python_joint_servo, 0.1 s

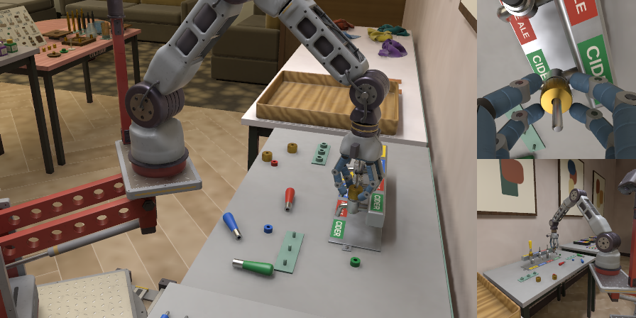R joints 44 32 98 0 49 10, 723 -403 128, 1 -1 -100, 58 -81 1, 27, tips 19 -22 147, 18 22 147, -18 22 146, -18 -22 147. Torso joints 316. Base. Camera 129 -1254 700, 29 85 -45, 95 -31 2
arm.servo_j([0.774, 0.564, 1.706, 0.001, 0.863, 0.176])
arm.gripper.move(0.027)
arm.move_thumb(0.019, -0.022, 0.147)
arm.move_index(0.018, 0.022, 0.147)
arm.move_middle(-0.018, 0.022, 0.146)
arm.move_ring(-0.018, -0.022, 0.147)
torso.move(0.316)
base.move(0.000, 0.000, 0.000)

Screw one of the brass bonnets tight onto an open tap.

arm.servo_j([0.775, 0.567, 1.700, 0.003, 0.871, -0.305])
arm.move_thumb(0.018, -0.022, 0.147)
arm.move_index(0.018, 0.022, 0.146)
arm.move_middle(-0.018, 0.022, 0.147)
arm.move_ring(-0.018, -0.023, 0.147)
